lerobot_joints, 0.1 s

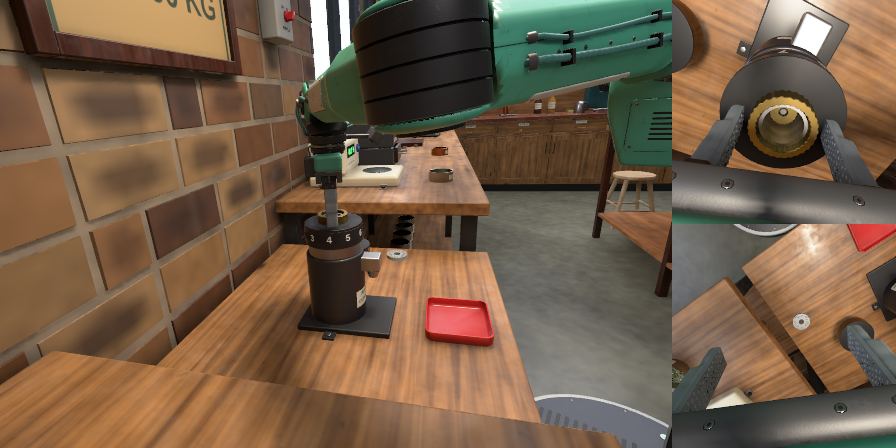R joints 107 17 -79 110 111 -98 96, 424 19 467, 0 0 -100, 0 100 0, 110. L joints 76 65 -82 107 83 -87 79, 547 376 224, 0 -1 -100, -61 80 -1, 70. Torso joints 696. Camera 119 901 429, 59 -74 -32, -79 -61 -6
{"right_j1.pos": 107.2, "right_j2.pos": 16.9, "right_j3.pos": -79.4, "right_j4.pos": 110.0, "right_j5.pos": 111.0, "right_j6.pos": -98.5, "right_j7.pos": 96.2, "right_grip.pos": 100, "left_j1.pos": 76.1, "left_j2.pos": 65.1, "left_j3.pos": -81.9, "left_j4.pos": 106.7, "left_j5.pos": 83.1, "left_j6.pos": -86.9, "left_j7.pos": 78.7, "left_grip.pos": 64, "t1.pos": 696.4}

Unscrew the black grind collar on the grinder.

{"right_j1.pos": 107.3, "right_j2.pos": 16.9, "right_j3.pos": -79.3, "right_j4.pos": 109.9, "right_j5.pos": 111.1, "right_j6.pos": -98.6, "right_j7.pos": 96.2, "right_grip.pos": 100, "left_j1.pos": 78.3, "left_j2.pos": 65.2, "left_j3.pos": -84.5, "left_j4.pos": 106.9, "left_j5.pos": 83.6, "left_j6.pos": -86.3, "left_j7.pos": 51.1, "left_grip.pos": 64, "t1.pos": 695.3}
